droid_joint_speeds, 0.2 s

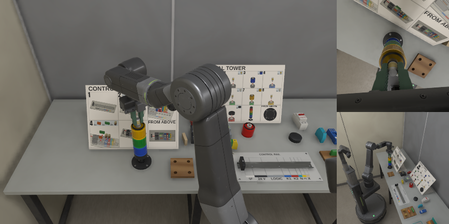R joints -16 29 73 0 78 10, 566 82 249, 0 0 -100, 12 -99 0, 17. Torso joints 375. Base. Camera -155 313 918, 69 -35 -64, -45 -89 0

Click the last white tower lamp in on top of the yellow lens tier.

[0.00, 0.00, 0.01, 0.00, -0.03, 0.00, 0.75, 0.000, 0.000, 0.000, 0.00]
